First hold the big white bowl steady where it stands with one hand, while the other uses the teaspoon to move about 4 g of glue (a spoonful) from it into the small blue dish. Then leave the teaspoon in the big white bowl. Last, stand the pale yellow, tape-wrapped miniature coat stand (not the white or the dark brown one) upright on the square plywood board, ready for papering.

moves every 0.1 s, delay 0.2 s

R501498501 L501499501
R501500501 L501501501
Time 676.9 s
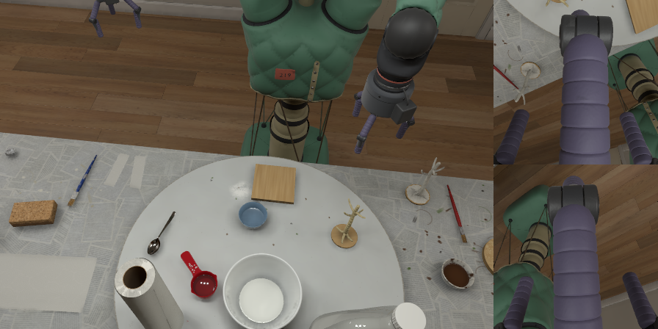C553 R415658481500600500401500511102e467560542 L566656387500600500401500511102e597578467

R501506501e499508499 L501506501e499509498
R501514501e499517499 L501514501e499518498
R502524501e499525499 L501523501e499526498
R502530501e498529498 L501531501e500531498
R502533501e498531497 L501533501e500532498
R501531501e498530498 L502532501e500532498
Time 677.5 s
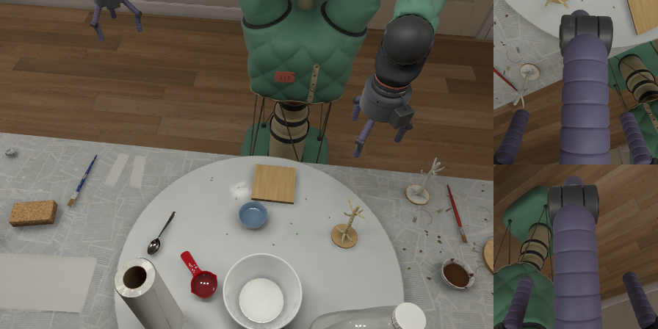C553 R415662481500600500401500511102e467564542 L566660387500600500401500511102e597582467

R501529501e499530498 L502529501e500532499
R501527501e499529499 L502527501e499530499
R501525501e499528499 L501525501e499529499
R501525501e499528499 L501526502e499529498
R501526501e499529499 L501527502e499530498
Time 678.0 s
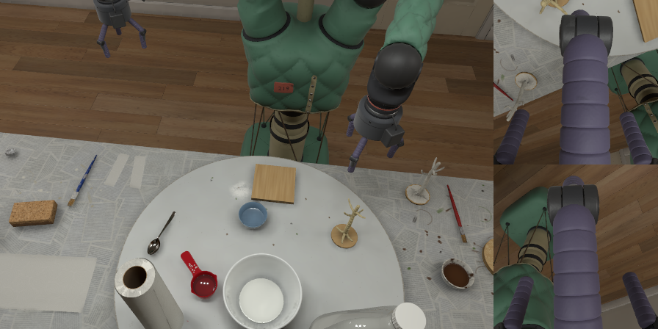C553 R416675481500600500401500511102e467576541 L566673387500600500401500511102e597594467

R501526501e499529499 L501526501e499530499
R501521501e500528500 L501520501e499528500
R501512501e501520501 L501512501e499521500
hold
R501500501
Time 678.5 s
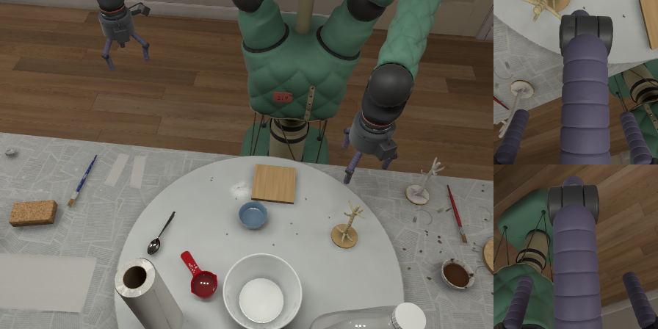C553 R415686481500600500401500511102e467587542 L566684387500600500401500511102e597605467

hold
hold
R501501495498502500460 L500501498498502500460
R502503487496504500460 L498501494497504500460
R503507474493507500460 L495501488494507500460
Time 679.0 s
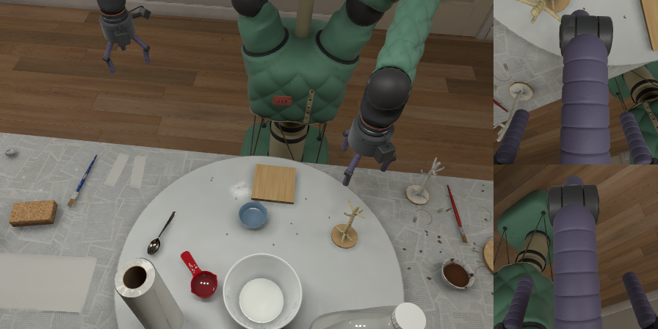C553 R415688481500600500401500511102e467590542 L566686387500600500401500511102e597607467

R503511462490510500460 L492502482491510501500
R504515450487514500460 L489502475487513501500
R504517442484516500460 L487502471485515501460
R506517437483518499460 L485502468483517500460
R507518435482519498460 L485503467483518501476
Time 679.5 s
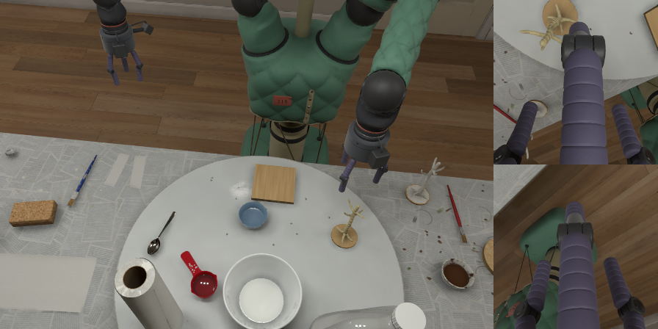C553 R416692468499599489403502523062e465592538 L563687380499599489403502523076e596608466

R509517435482520497462 L485503467483518501500
R511516437482520497500 L485503467483518501500
R512515439483520496500 L485503467482518501500
R513514441483519495500 L484503467482518501500
R514513443483519494500 L484502467482518501500
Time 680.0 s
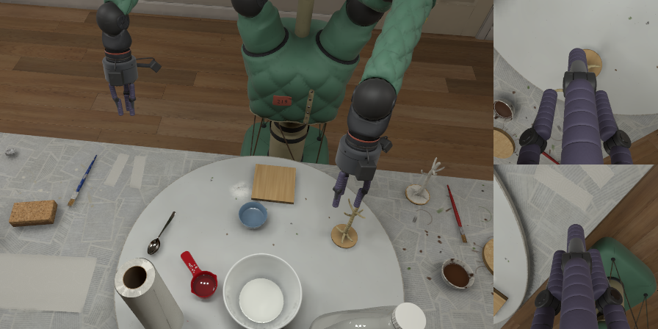C553 R419700442496594467412513546022e459597529 L556689367493595468411509545042e594610465

R514512444483519493500 L484502467483518501500
R515511447483520492500 L485502467483518500500
R516510449483520491500 L485503467483518501500
R517510451484519491500 L484503466482518501500
R517509453484519491500 L483505466482518501500
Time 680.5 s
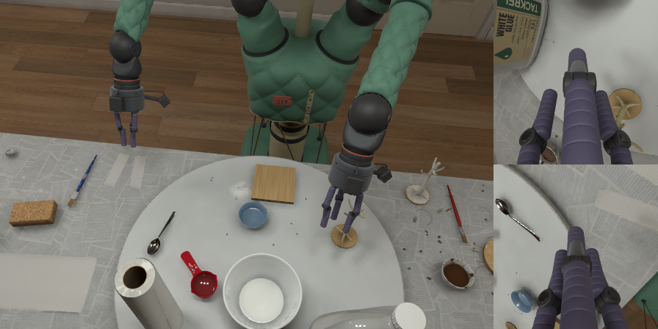C553 R424706419493585448429532563018e457603518 L549690353482585451425521563042e593614462

R517508455484519490500 L482509463482518501500
R518509458484519490500 L481514460483518501500
R518508459484519489500 L480520458483517501500
R519509462485518489500e502518472 L480525458484516501500
R520508464485518488500 L483529462486514501500
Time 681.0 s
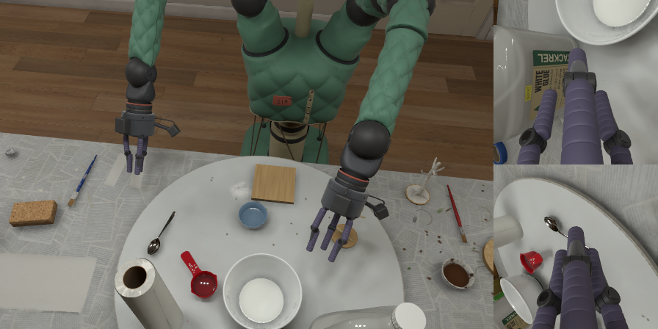C553 R430710401489574434453555569018e456609508 L541694338467572439442536573042e591622455

R520507466485518488500 L486530469489511501500
R520507468484518488500 L490529478492507501500
R520508471484518488500 L494525486
R520509473484517488500 L496519493
R520510476485517488500 L498513497
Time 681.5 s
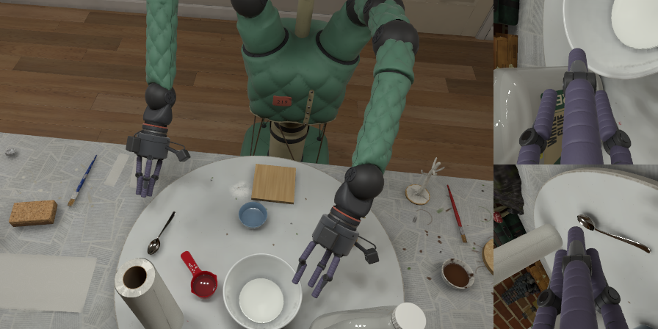C553 R437714386482562424481574565018e458616498 L534706325456562435454547575042e587642445

R520512479485516488500 L500507499
R518514482486515489500
R516518485488512491500
R512521489491509493500
R508523493494506495500
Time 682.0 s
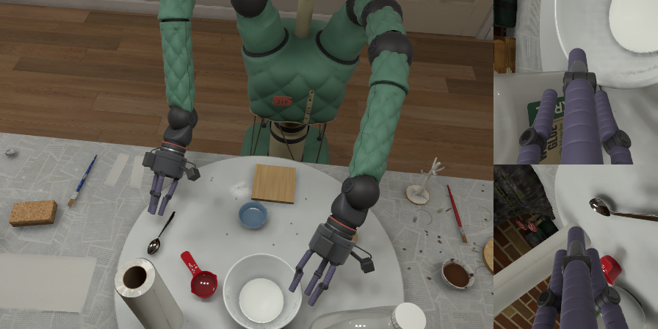C553 R445720377473549417507587549018e461625488 L534711323455561434454548575042e585648444

R505522497
R503519499 L500498502
R502514501
R501507501
hold
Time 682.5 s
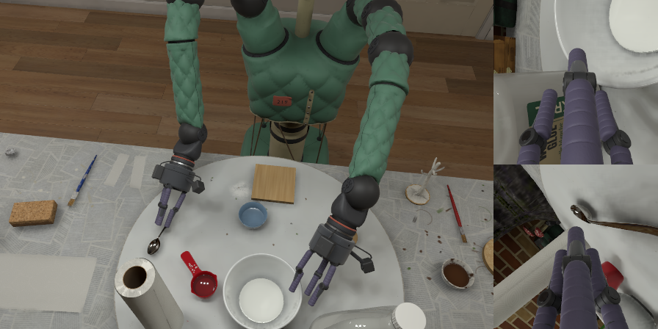C553 R447729374470546416516589543018e463633482 L534711323456561434454548575042e585648444

hold
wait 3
L502497502
R501496501
L502496503
hold
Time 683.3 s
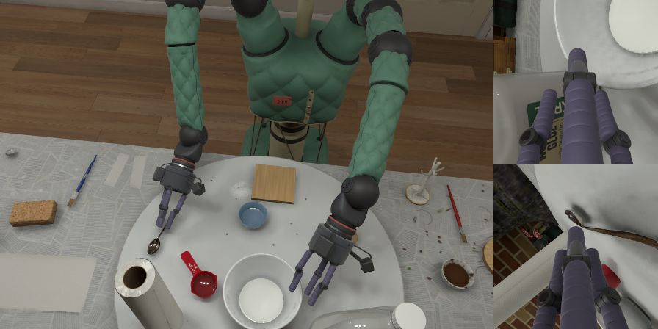C553 R447731374470545416516589543018e463635481 L533711323456561434454548575042e585648444

hold
hold
L501499501
hold
R500501501
R500505501
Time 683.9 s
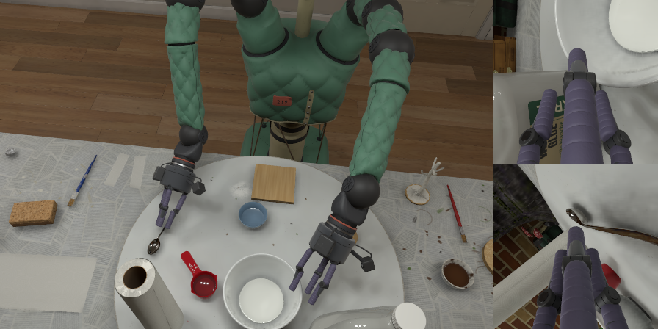C553 R447730374470545416516589543018e463635481 L534711323455561434454548575042e586647444

R500509501
R500510501
R500508501
hold
hold
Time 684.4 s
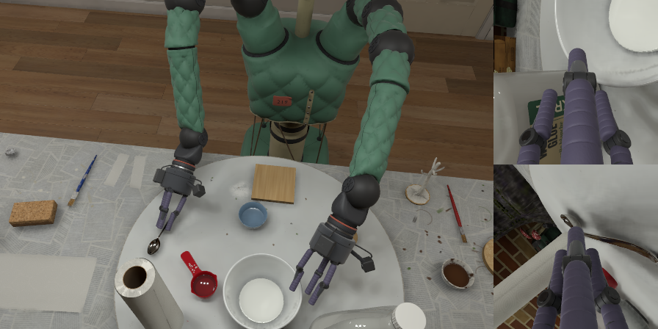C553 R447733374470545416516589543018e463637480 L534711323456561434454548575042e586647444

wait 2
R500500501
R500502501
R500503501
R501504501
R501504501
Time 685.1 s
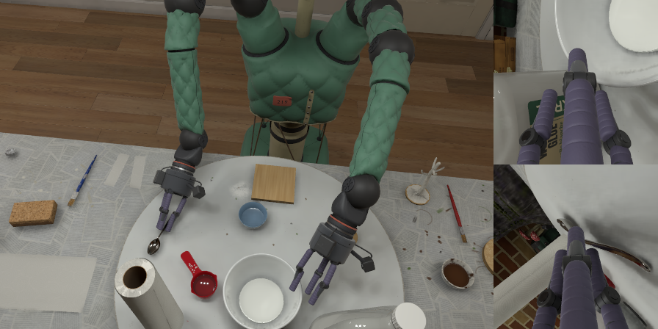C553 R447735374470545416516589543018e463638480 L534711323456561434454548575042e586647444

R501505501
R501498501
R501498501
hold
hold
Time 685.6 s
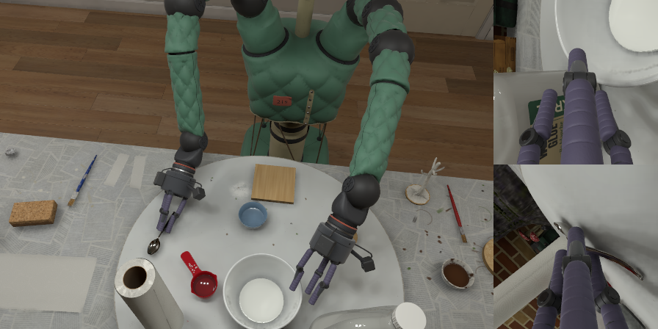C553 R447736374470545416515589542017e462639479 L534710323455561434454548575042e586647444

hold
hold
R501498501500500500489 L501499501
L500502500
R501499501 L499506498
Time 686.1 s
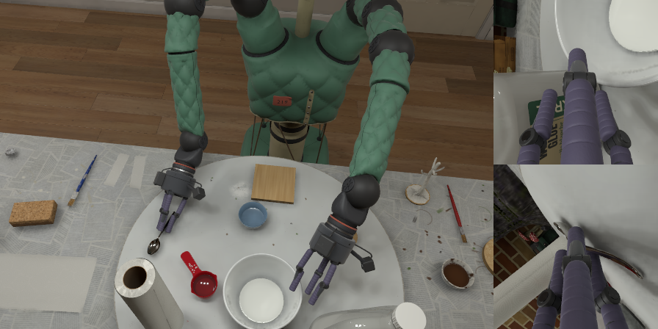C553 R447736374470545416516589543018e462639479 L534711323456561434454548575042e586647444

R501500500500501501500 L497512496
L495516494
R501500500 L494520492
R501500501500500500500 L494520492500500500465
L495518492
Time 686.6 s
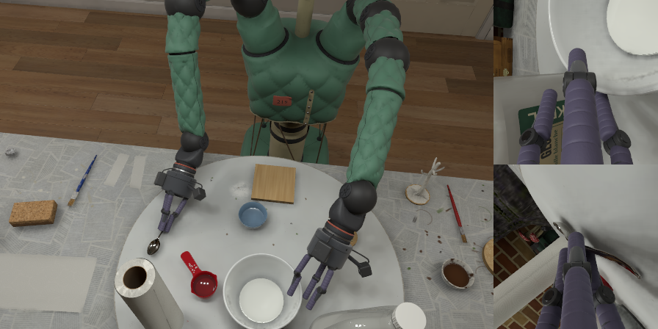C553 R447736374469545416515589543008e463639479 L532715321455561434454548575042e584651443

L496514494
L497509497
L499504499
R501499501
R501496501
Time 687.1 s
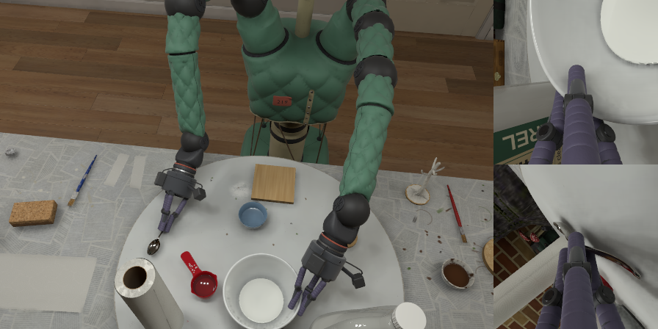C553 R447736374469545416515589542008e463639479 L530722318455561434454548575011e580663441

R501486501
R501474501
R500462500
R500457500
R501461500
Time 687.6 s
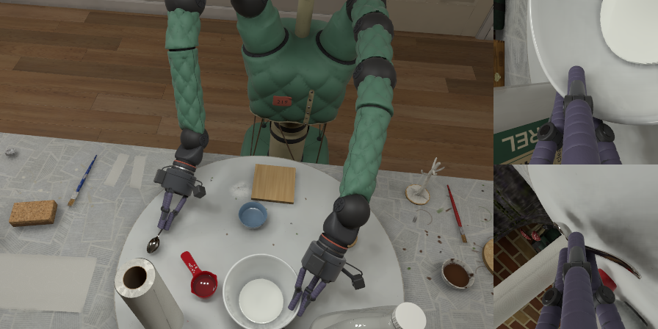C553 R447732374469545416515589543008e463637480 L530722318455561435455547575011e580664441

R501468501
R501480501
hold
hold
hold
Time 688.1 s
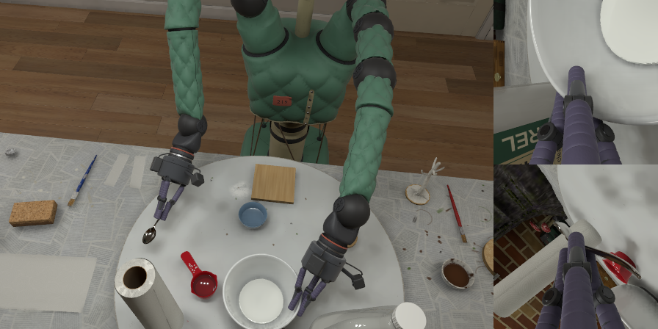C553 R447720374469545416515589543008e464628485 L530722318455561435454547575011e580664441

R505494498500497500500
R510490495501494499500
R519483490503489498500
R527477486505485496500
R536472481507482496500
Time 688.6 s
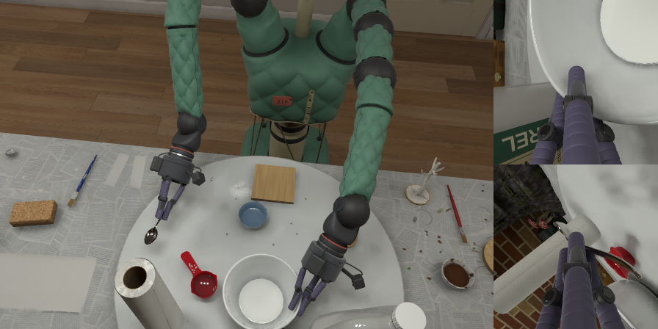C553 R449718373472546416514589544008e464627485 L530722318455561435454547575011e580664441

R541470478508481495500
R546469475510481495500
R550470474511482495500
R552472472513483496500
R555475470514484497500
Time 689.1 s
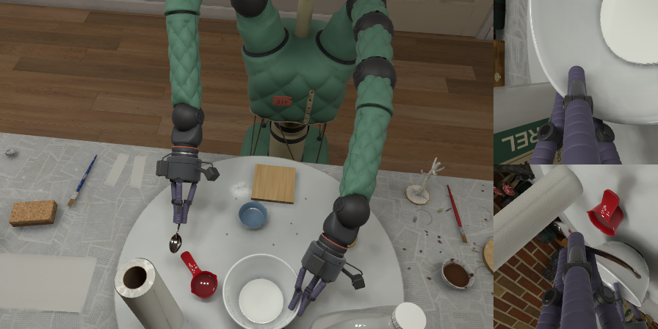C553 R464708364496556417508583555008e466622486 L530722318455561434454547575011e580664441

R557480468515484498500
R559485466515484498500
R559492466515485498500
R558497467514487498500
R552504470512493498500
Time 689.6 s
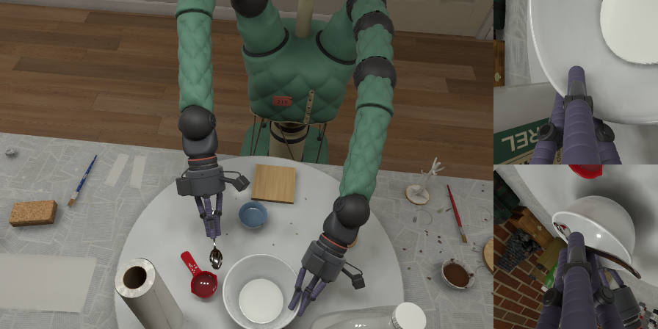C553 R485700351515571431496570571008e474623476 L530722318455561434454547575011e580664441

R545510474511501498500
R537514478509509498500
R530517481507515498500
R523515486505515499500
R517512490504513499500
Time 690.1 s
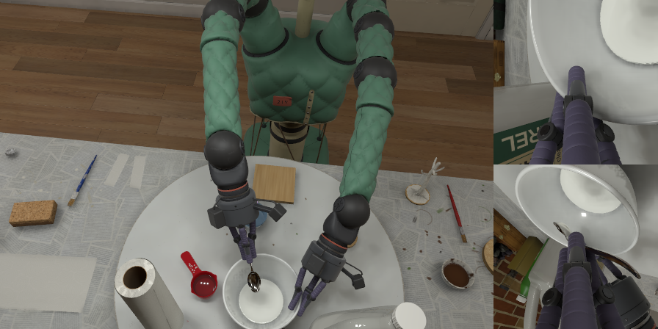C553 R504703339520581445496557582008e487637460 L530722318455561435454547575011e580663441

hold
R505502498501505500500
R501500500500502500500
hold
hold
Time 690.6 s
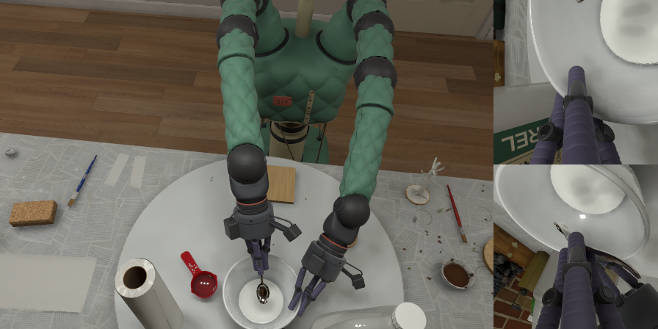C553 R510708335513583446509553584008e495646455 L530722318455561435454547575011e580663441

R500498502
hold
R500499502
R501505499
R501514496500501499500
R501525493501502499500
R501535491501502498500
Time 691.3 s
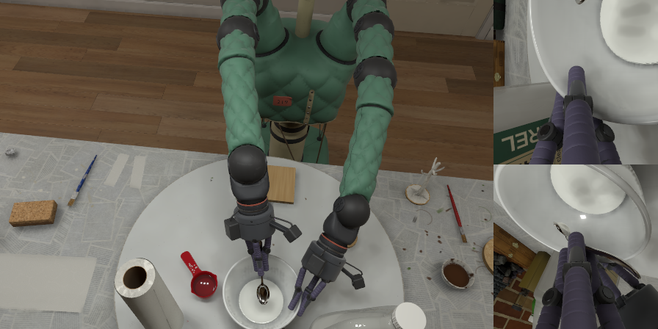C553 R510708335513583446509553584008e496646455 L530722318455561434454547575011e580664441

R501536493502502499500
R501533496
R501523500501501500500
R500515502
R500508503
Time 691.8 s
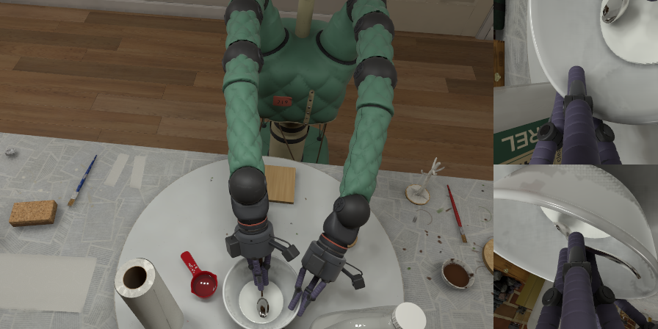C553 R510722331513585448512551585008e499660451 L530722318455561435454547575011e580663441

hold
hold
hold
hold
hold
